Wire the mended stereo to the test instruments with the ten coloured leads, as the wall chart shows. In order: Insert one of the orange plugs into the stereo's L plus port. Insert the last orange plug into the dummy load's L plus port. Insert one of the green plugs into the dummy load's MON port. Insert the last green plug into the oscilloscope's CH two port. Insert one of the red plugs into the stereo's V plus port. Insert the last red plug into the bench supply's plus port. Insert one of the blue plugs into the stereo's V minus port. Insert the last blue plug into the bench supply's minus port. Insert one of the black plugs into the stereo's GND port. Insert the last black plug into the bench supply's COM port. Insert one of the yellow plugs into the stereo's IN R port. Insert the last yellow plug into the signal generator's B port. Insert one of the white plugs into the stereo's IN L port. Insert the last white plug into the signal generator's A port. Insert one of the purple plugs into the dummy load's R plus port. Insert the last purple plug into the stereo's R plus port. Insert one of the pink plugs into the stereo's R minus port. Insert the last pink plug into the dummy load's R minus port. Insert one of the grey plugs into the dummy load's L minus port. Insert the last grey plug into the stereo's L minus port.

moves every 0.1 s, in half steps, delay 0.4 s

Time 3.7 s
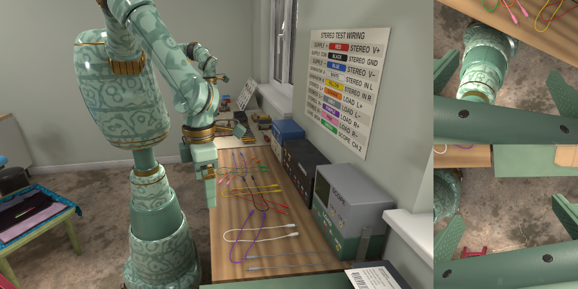C524 R489584374501600500527500404110e449476405 L489584533500600499525499403110e470520603

hold
L500498500
L500496497497502500500
R498498501 L504492495490506500500e495524513
R498498501 L507488493483510497500e489542525
L512484496479514495500e483554532
L521480505477514492500e477564536
L530480518475512489500e467574543
L541480540474508484500e456580549
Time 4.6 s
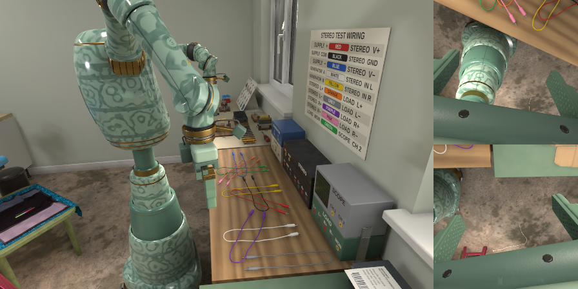C524 R489584374501600500526500404110e449476405 L490583533500600496523496403110e470522604

L549486566478504479500e444586552
L551494596485498476500e431588552
L549504627493492476500e421584551
L540514656501488474500e411576551
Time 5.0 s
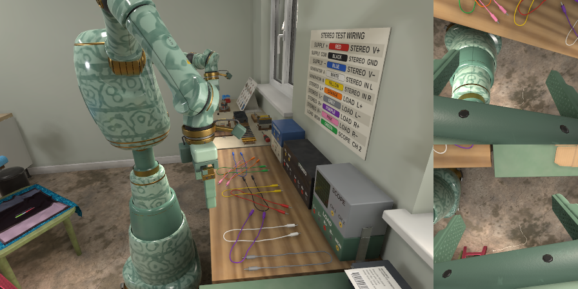C524 R489584374501600500526500404110e449476405 L494579533504598479513478403110e465535612

L525524676511484477500e405568549
L507530689520482480500e403554543
L488532693527482486500e403542540
L469528687530484491500e410530535
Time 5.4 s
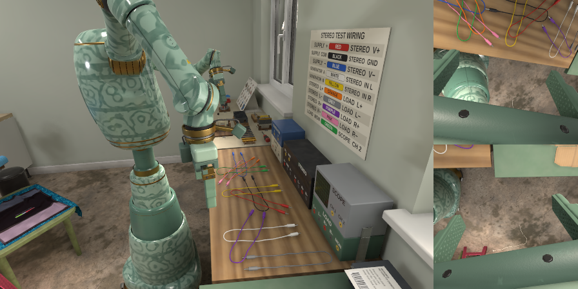C524 R489584374501600500526500404110e449476405 L506577557523591467509464407110e446557626

L459522672534484496500e418522529
L456514647532486499500e431512524
L457506619527490500500e445506520
L464502587521492502500e459504512
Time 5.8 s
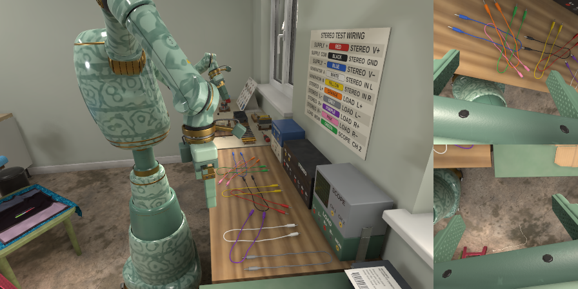C524 R489584374501600500526500404110e449476405 L508583592537591481515473405110e430565633

L477500554514494502500e476502507
L489500523e490500503
hold
hold
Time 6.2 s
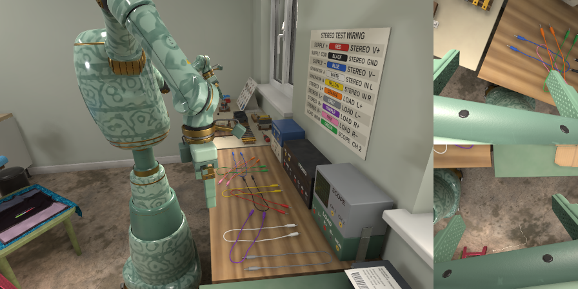C524 R489584374501600500526500404110e449476405 L499586624540591504524494403110e414568639

hold
hold
R501500502
R509508506502498496500
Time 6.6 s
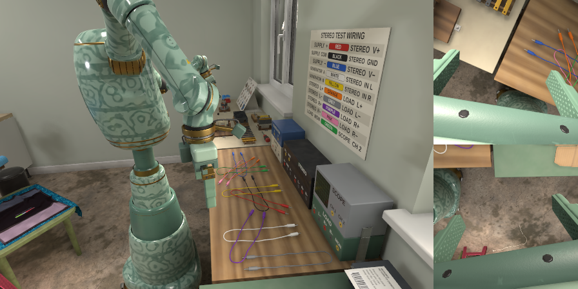C524 R489584374501600500526500404110e449476405 L496586632540591510526500403110e411569640

R520518515505496489500
R535526524506494481500
R549534534507492475500
R564538545509490469500e495538479
R581540558510490463500
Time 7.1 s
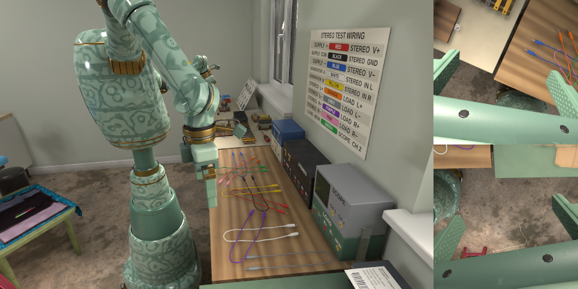C524 R490585375502600501527500404110e449477405 L496586631539591511526500404110e411569640

R594536570510490456500
R607530581509492451500
R616518589510496446500
R623504599511500443500
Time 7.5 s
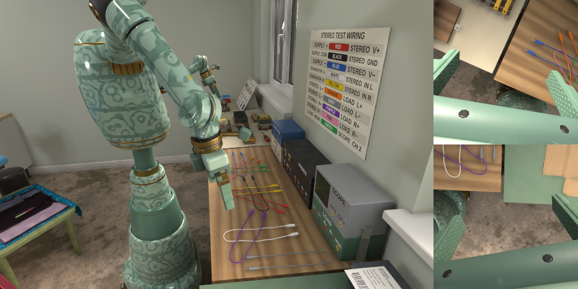C524 R500592382519598507533501405110e448483401 L496586631539591511526500404110e411569640

R621494603510508446500
R612486602512520452500e520586498
R598484595515528460500
R581486589515534470500
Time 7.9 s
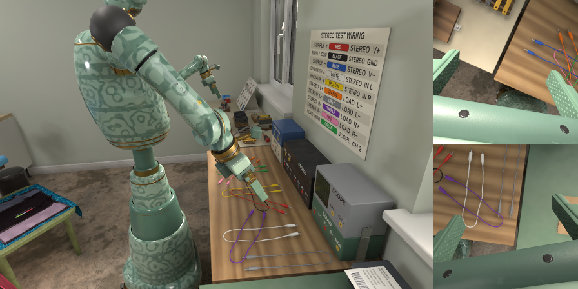C524 R523598399550585516537495407110e447497396 L496586631539591511526500404110e411569640

R565486587514536478500
R546492585512536489500
R527500586510534500500
R506508591509528513500
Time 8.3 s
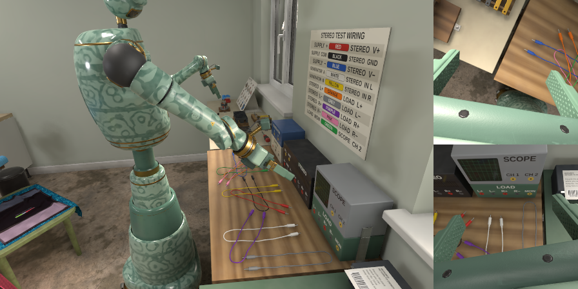C524 R546596420578561514523493403110e450515395 L496586631539591511526500404110e411569640

R490512596506520523500e532578548
R478510600504512529500e530576555
R466506603504504534500e529570558
R457500605503494535500e528562559
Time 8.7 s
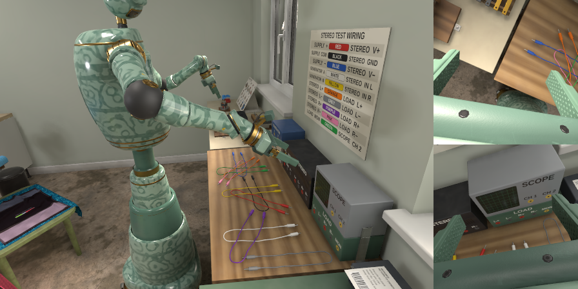C524 R557594438584553497496501400110e456536400 L496586631539591511526500404110e411569640

R453494603500486534500e528554559
R454486597498478531500e527546562
R454480587498474528500e523540560
R455476579497472524500e521534556
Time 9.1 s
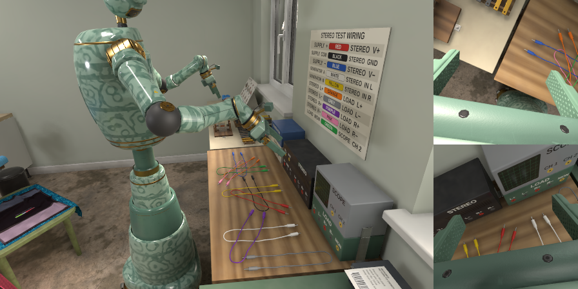C524 R551596462569572493486503401110e464555415 L496586631539591511526500404110e411569640

R458474569497470520500e517528552
R466474556498474514500e514522547
R473478541498480511500e511518539
R479484530499484508500e508514531
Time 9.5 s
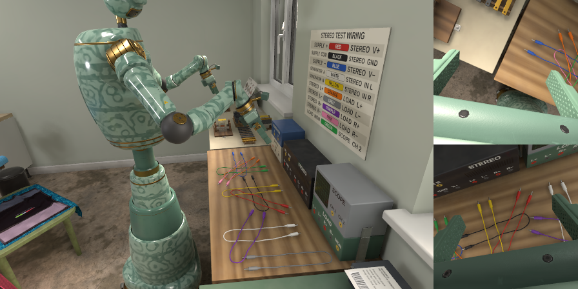C524 R542593480553584501500501400110e468562425 L496586631539591511526500404110e411569640

R486488522499486506500e505510524
R490490514500492503500e504506517
R495494506500496503500e503504508
hold
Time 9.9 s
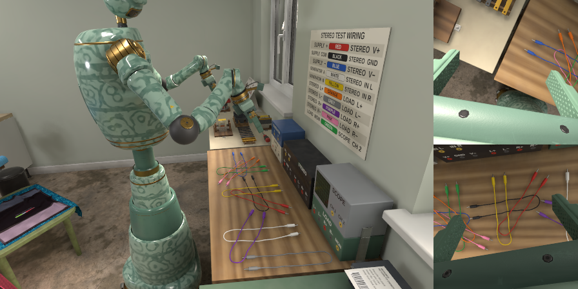C524 R534588494542590509520500402110e472568436 L496586631539591511526500404110e411569640

R500500500500500500500
hold
hold
B501499500
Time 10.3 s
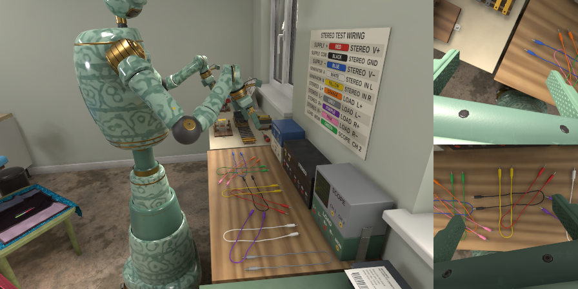C524 R533586496539591511526500404110e472569439 L496586631539591511526500404110e411569640

B505497499
B512494499
B518490498
B522488498
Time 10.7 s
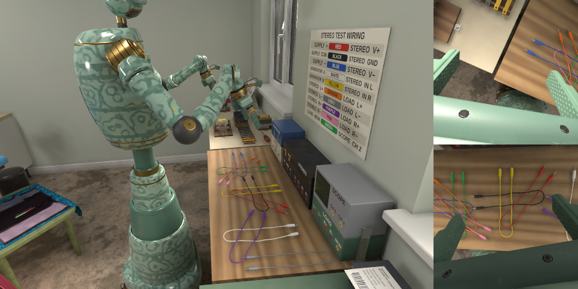C524 R533586496539591511526500403110e472569439 L496586631539591511526500404110e411569640

B524487498
B523488498
B520489498
B514492498
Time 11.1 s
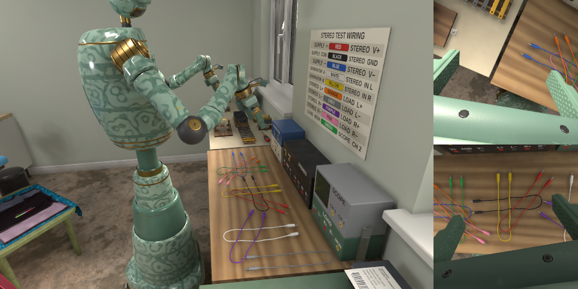C524 R539586494539591510526500403110e477569437 L503586630540591510526500403110e417569639

B508496499
hold
hold
hold
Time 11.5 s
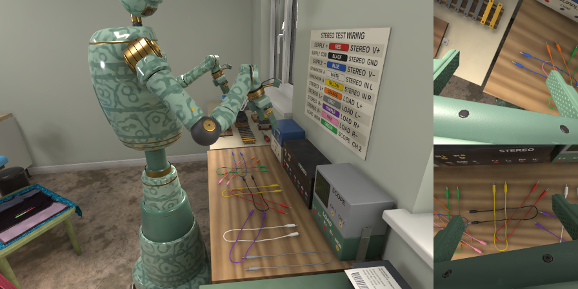C524 R549586491539591510525500403110e487569434 L514586626539591510525500403110e428569636

hold
hold
hold
hold
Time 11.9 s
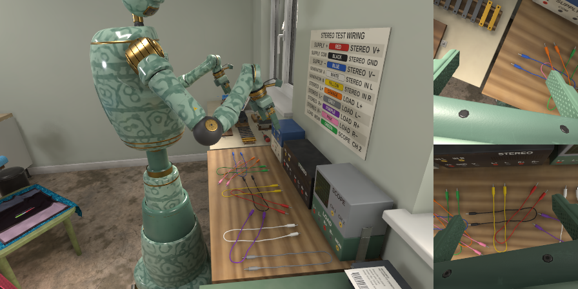C524 R550586491539591510525500403110e489569433 L515586626540591510525500403110e430569635

hold
R500506500e504498492 L500506500e498496511
R500516500e509498481 L500516500e495494523
R499526498e512504479 L500526500e495500528
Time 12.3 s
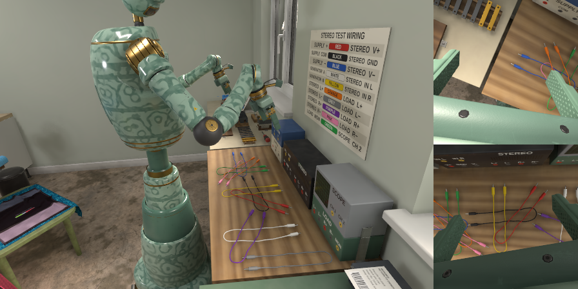C524 R550586491539591510525500403110e489569433 L516586626539591510525500403110e430569635

R499536498e512514479 L500534500e497510527
R500544500e512522482 L500544500e497518524
R500552500e508528484 L500552500e495524521
R500550500e508530487 L500550500e496526518
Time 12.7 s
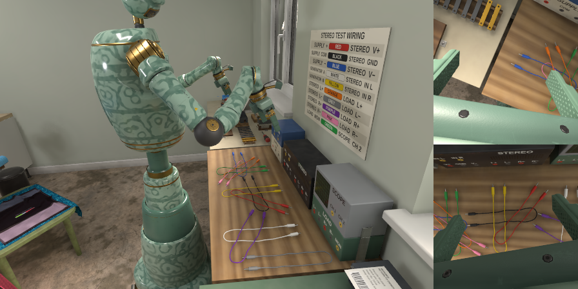C524 R550589491539591510525500403110e490569432 L516589626539591510525500403110e430568638

R499548498e507530490 L500546500e499528516
R499544498e507530490 L499542498e499528513
R500538500e510530493 L499538498e501528512
R500538500e510530493 L500540500e501528512
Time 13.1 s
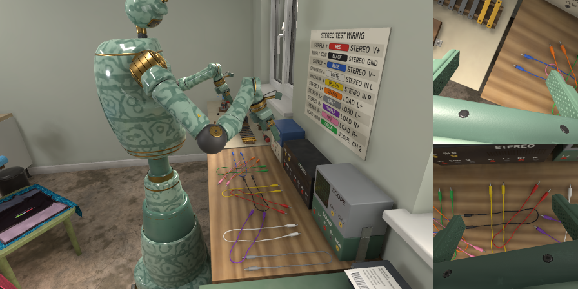C524 R550601491539591510525500403110e492575427 L516601626539591510525500403110e429573644

R499540498e510532493 L500540500e501528512
R500540500e510532493 L500540500e501530512
R498542501e510532493 L498542501e501530512
R500544500e510534493 L500542500e503532510
